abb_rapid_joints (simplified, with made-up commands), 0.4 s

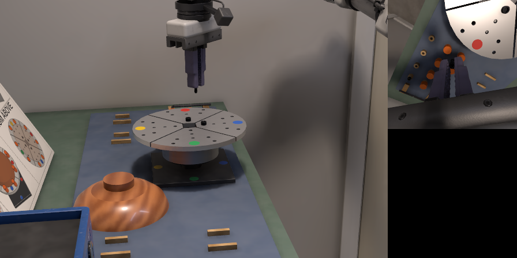R joints 76 100 -76 114 -75 98 -105, 654 -131 142, 0 0 -100, 58 82 0, 9. Torso joints 572. Camera 589 959 446, 6 -94 -35, -100 -6 -3
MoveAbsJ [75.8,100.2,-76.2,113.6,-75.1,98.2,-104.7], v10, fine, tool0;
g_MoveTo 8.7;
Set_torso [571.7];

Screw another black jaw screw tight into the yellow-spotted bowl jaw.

MoveAbsJ [65.2,100.9,-76.7,113.3,-74.6,97.3,-135.8], v200, fine, tool0;
g_MoveTo 0.0;
